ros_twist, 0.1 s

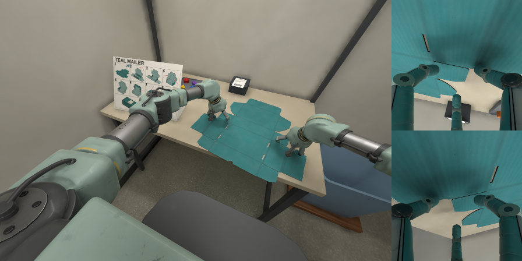R 690 -179 35, 48 5 -87, 64 66 39, 70, tips 0 -43 147, 37 21 147, -37 21 147. L 752 175 35, 43 -21 -88, -38 84 -39, 70, tips 0 43 147, 37 -22 147, -37 -22 147. Base. Camera 97 34 593, 62 29 -73, 42 -91 0

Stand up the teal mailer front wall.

right_twist: {linear: {x: 0.006, y: 0.011, z: -0.010}, angular: {x: 0.05, y: 0.05, z: 0.08}}
right_gripper: {position: 0.073}
right_thumb: {thumb_x: 0.000, thumb_y: -0.012, thumb_z: -0.005}
right_index: {index_x: 0.000, index_y: 0.000, index_z: 0.000}
right_middle: {middle_x: 0.000, middle_y: 0.000, middle_z: 0.000}
left_twist: {linear: {x: 0.000, y: 0.012, z: -0.011}, angular: {x: -0.06, y: -0.02, z: 0.09}}
left_gripper: {position: 0.073}
left_thumb: {thumb_x: 0.000, thumb_y: 0.000, thumb_z: 0.000}
left_index: {index_x: 0.000, index_y: 0.000, index_z: 0.000}
left_middle: {middle_x: 0.000, middle_y: 0.000, middle_z: 0.000}
cmd_vel: {linear: {x: 0.000, y: 0.000}, angular: {z: 0.00}}
